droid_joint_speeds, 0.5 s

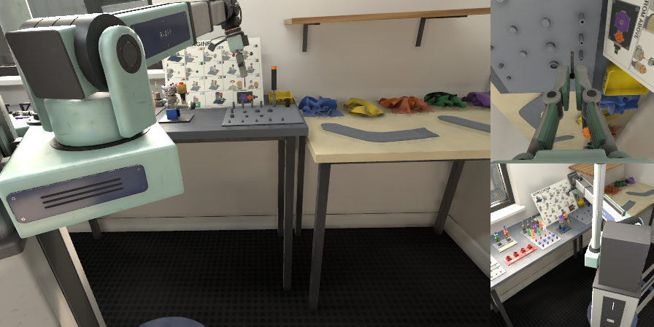R joints -46 98 117 117 -12 -94 74, 568 477 1000, 19 -10 -98, 48 88 1, 5. Torso joints 642. Base. Camera 68 -543 1161, 39 81 -44, 89 -45 -5

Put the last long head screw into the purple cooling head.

[-0.33, 0.13, -0.042, -0.042, -0.02, -0.20, 0.29, 1.00, 0.000, 0.000, 0.000, 0.000]
